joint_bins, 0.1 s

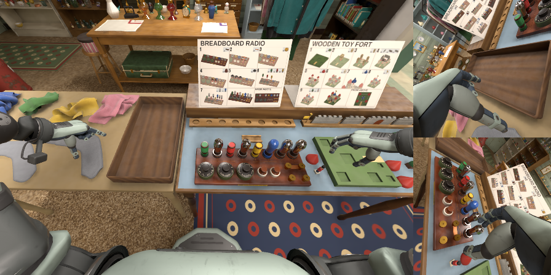R joints 165 21 -56 115 -50 -36 -69, 364 -393 995, 0 0 -100, 74 67 -1, 51, tips 13 8 105, 20 71 106, 6 72 105, -8 34 55. L joints 151 9 -59 119 -62 -18 -55, 401 387 976, 0 0 -100, -86 50 -1, 61, tips 12 11 103, 13 -89 104, 5 -36 62, -9 -34 55. Torso joints 671. Base. Camera 128 15 1396, 59 0 -81, 2 -100 1

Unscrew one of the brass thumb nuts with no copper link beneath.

127 127 130 128 129 129 129 163 128 128 128 128 128 128 128 128 128 128 128 128 127 130 129 125 128 128 129 194 128 128 128 128 128 128 128 128 128 128 128 128 128 121 123 128
